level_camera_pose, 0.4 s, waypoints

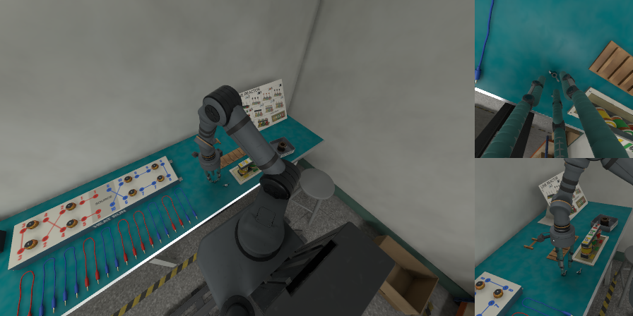R -131 769 459, 0 100 0, -30 0 95, 38. Camera 829, 0 79 61, 100 0 0
R467692365500600500470500595038

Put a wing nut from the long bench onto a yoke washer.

R467703365499600500471500596038
